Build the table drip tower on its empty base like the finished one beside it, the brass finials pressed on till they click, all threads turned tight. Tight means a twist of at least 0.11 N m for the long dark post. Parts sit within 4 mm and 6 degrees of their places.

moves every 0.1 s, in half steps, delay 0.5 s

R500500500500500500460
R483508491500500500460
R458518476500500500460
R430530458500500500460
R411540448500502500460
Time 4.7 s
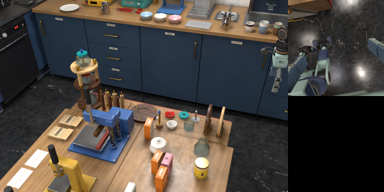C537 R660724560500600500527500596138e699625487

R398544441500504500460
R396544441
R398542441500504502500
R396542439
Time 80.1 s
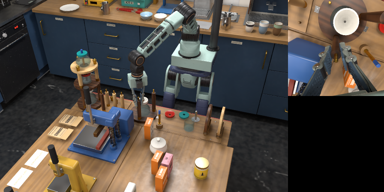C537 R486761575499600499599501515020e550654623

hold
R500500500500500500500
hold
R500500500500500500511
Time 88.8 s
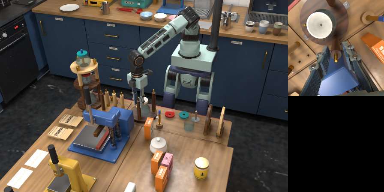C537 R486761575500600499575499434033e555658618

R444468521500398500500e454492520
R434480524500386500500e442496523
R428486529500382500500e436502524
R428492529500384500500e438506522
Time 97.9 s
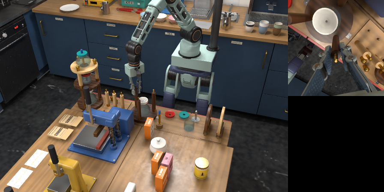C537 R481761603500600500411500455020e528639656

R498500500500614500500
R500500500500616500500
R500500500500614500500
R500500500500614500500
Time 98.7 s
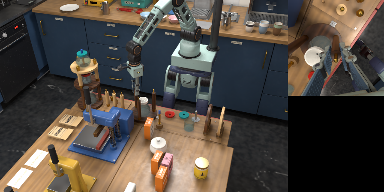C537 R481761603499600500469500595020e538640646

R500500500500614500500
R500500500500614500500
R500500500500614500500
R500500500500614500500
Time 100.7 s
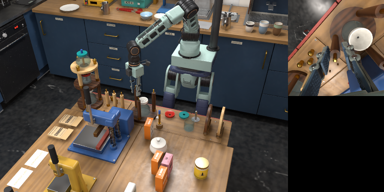C537 R481761602499600499563500422031e554648627

R500500500500380500500
R500500502500382500500
R500498500500382500500
R500500500498380500500
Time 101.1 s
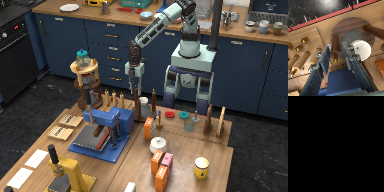C537 R481761602500600500595500470031e551646631

R500500500498382500500
R500500502500380500500
R500498500500380500500
R500500500500382500500
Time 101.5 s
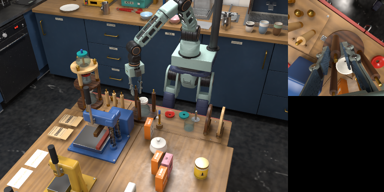C537 R481761602500600500583500556031e546642637

R500500500500382500500
R500500500500380500500
R498500500500380500500
R498500500500382500500
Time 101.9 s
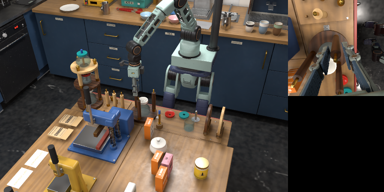C537 R481761603499600500508500600031e541640643

R500500500500384500500
R500500500500382500500
R500500500500382500500
R500500500500382500500
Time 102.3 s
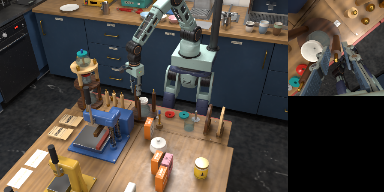C537 R481761603500600500426500568031e536639648

R500500500500382500500
R500500500500382500500
R500500500500380500500
R500502500500382500500
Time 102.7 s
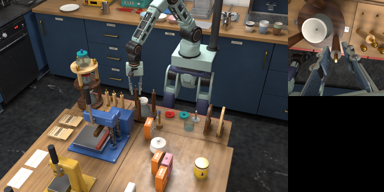C537 R481761603500600500403500474031e530639654

R500502500500380500500
R500500500500380500500
R500500502500380500500
R502500502500408500481
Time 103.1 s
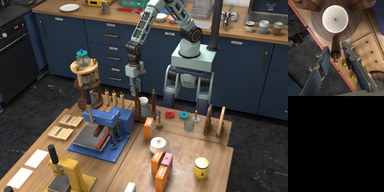C537 R481761603500600500449500414031e526640658

R500500500500454500500
hold
hold
R500500500
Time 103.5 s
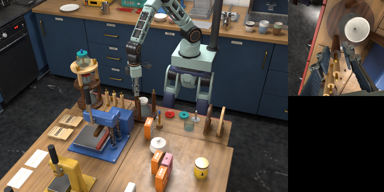C537 R481761603499600501546501411031e520642664

hold
hold
hold
R500500500500550500500
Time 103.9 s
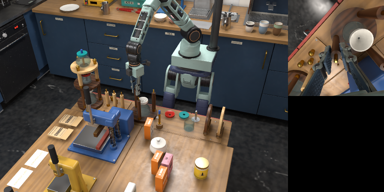C537 R481762603499600501563501423020e518642665

R500500500500600500500
R500500500500618500500
R500500500498620500500
R500500500500620500500
R500500500500618500500
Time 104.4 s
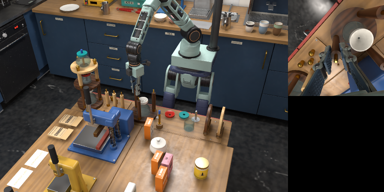C537 R481762603500600501551501414020e519642664

R500500500500618500500
R500500500500618500500
R500500500500620500500
R500500500500620500500
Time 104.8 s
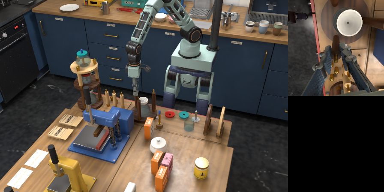C537 R481761603500600500476500403020e523640660

R500500500500620500500
R500500500502620500500
R500500500502618500500
R500500500500618500500
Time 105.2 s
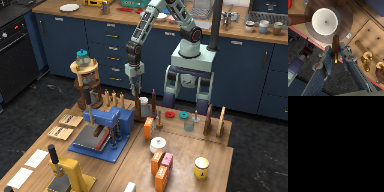C537 R481761603500600500409500458020e528639656

R500500500500620500500
R500500500500620500500
R502500500500620500500
R502500500500618500500
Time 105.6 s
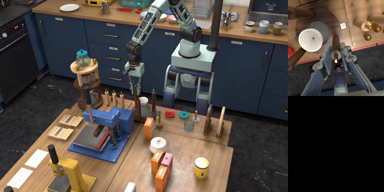C537 R481761602500600500416500555020e534639650

R502500500500618500500
R502500500500620500500
R502500500500620500500
R502500500500620500500
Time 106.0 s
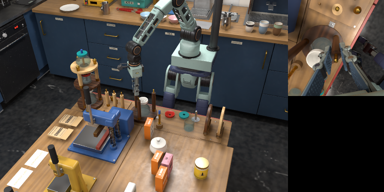C537 R481761603499600500492500600020e539640644

R502500498500618500500
R502500498500620500500
R502500498500620500500
R500500498500620500500
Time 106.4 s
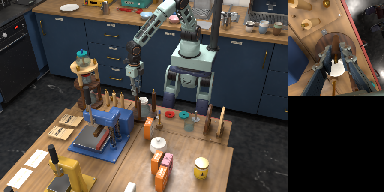C537 R481761603499600500573501569020e544642639

R500500498500620500500
R500500498500610500500
R500500498500570500500
hold
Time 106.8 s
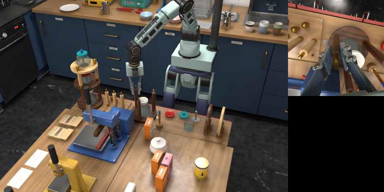C537 R481761603499600500600501498020e548643635

hold
hold
R500500498500500500511
hold
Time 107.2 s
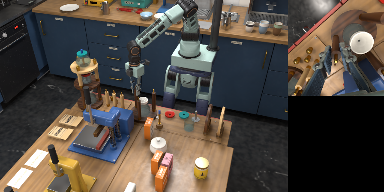C537 R481761602499600499566500425020e553647629

hold
hold
R500500502500472500500
R500500502500424500500
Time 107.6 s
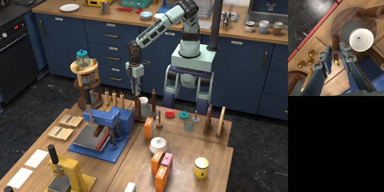C537 R481761602499600500563500422020e554648628

R498500502500392500500
R498500500500382500500
R500500500500380500500
R500498500500382500500
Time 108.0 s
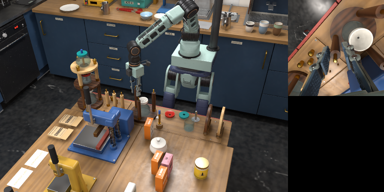C537 R481761602499600500564500423031e554648627

R500500500500382500500
R500500500500380500500
R500500500500382500500
R500498500500382500500
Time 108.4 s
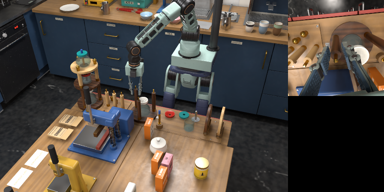C537 R481761602499600500600501492031e549645633

R500500500500382500500
R500500500500380500500
R500500500500382500500
R500500500500380500500
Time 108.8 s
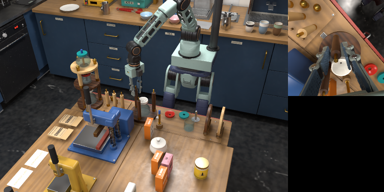C537 R481761602499600500568500573031e544642639

R500500500500380500500
R500500500500380500500
R500500500500380500500
R500500500500382500500
